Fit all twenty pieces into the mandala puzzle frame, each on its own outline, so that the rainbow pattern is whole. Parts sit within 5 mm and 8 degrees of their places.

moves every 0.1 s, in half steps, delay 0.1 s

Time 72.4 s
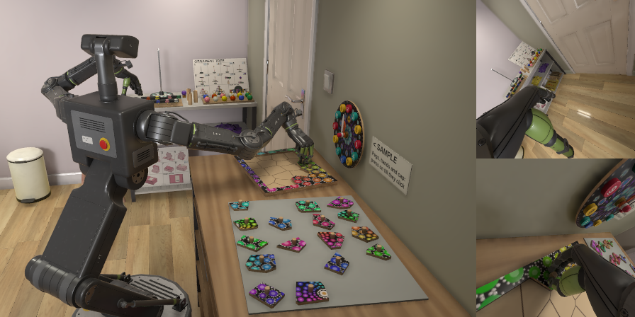C523 R568679656500600500578500437006t516536624i524558625m507557626r490541559l479540554e508644608 L375629727500600501451501413096t515512623i521394624m504394625r487393622l472396602e296618706

hold
R501500498
hold
hold
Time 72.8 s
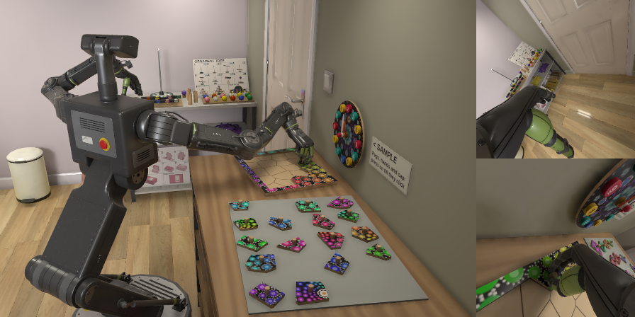C523 R568679656500600500578500437006t516536624i524557625m507556625r490541559l479540554e508644608 L375629727500600501451501413096t515512623i521394624m504394625r487393622l472396602e296618706

Rt500505498m499497498
Rt500502500m500499500
Rt500499500i500501500m500501500
Rt500497500i500504500m501503500
Rt500495500i500506500m500506500
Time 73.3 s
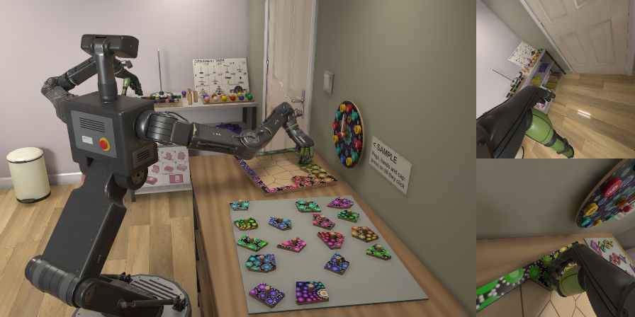C523 R568679656500600500578500437009t515534625i524559625m507558625r490541559l479540554e508644608 L375629727500600501451501413096t515512623i521394624m504394625r487393622l472396602e296618706

Rt500492500i500507501m500511500r500500502l500500502
Rt500494500i500506501m500508500r500498503l501498503
Rt500497500m500504500r500498503
Rr500499503l501499503
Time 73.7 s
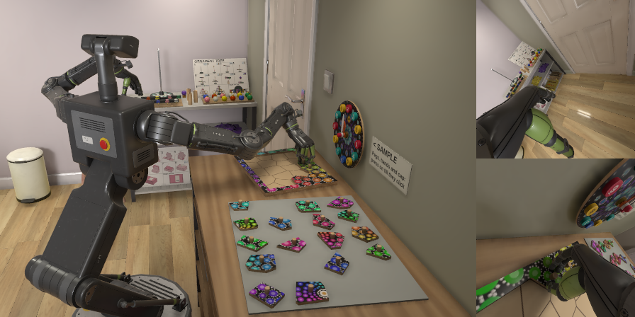C523 R569680656500600500578500437025t515527625i524566626m507567625r490540562l479539556e508644608 L375629727500600501451501413096t515512623i521394624m504394625r487393622l472396602e296618706

hold
R498496499r500500502
R498488499r500500502l500500501
R498476496
R502464487l500501501
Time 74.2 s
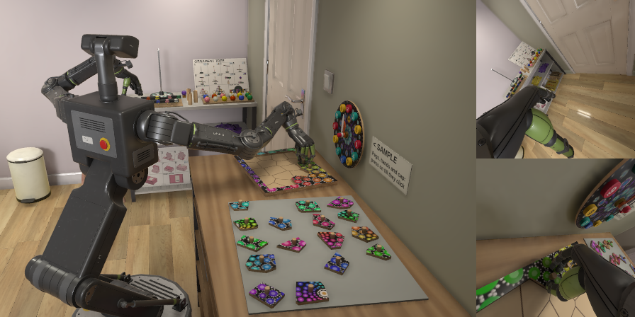C523 R568677656500600500578500437025t515527625i524567626m507567625r490540565l479538559e508643608 L375629727500600501451501413096t515512623i521394624m504394625r487393622l472396602e296618706

R506456475500504500500
R513460450500508500500
R517470424500510500500
R520480399500512500500
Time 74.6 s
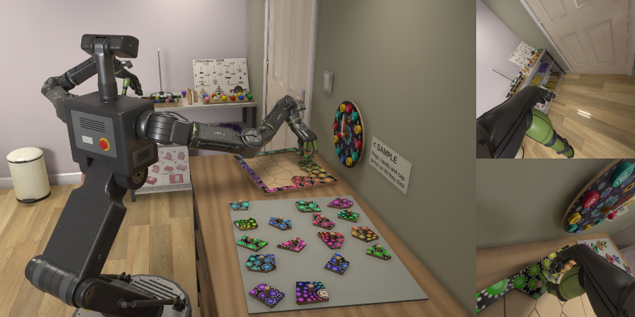C523 R571670646500600500575500434025t515527625i524567626m507567625r490540566l479539560e510641601 L375629727500600501451501413096t515512623i521394624m504394625r487393622l472396602e296618706

R524486380500514500500e513492409
R520494372500516500500e509490401
R513496374500518500500e502488404
R508498378500518500500
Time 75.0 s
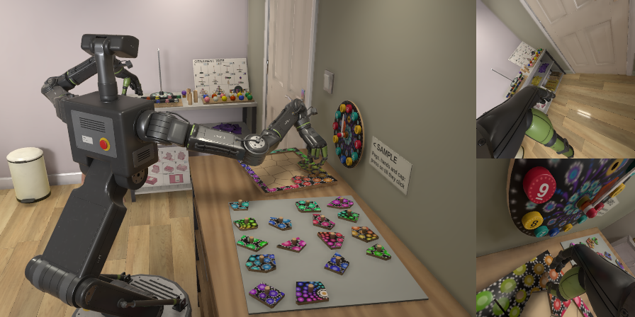C523 R576669620500600500566500425025t515527625i524567626m507567625r490540566l479539560e512639581 L375629727500600501451501413096t515512623i521394624m504394625r487393622l472396602e296618706

R503496377500516500500
R496498377500516500500
R492496377500518500500
R487496380500518500500
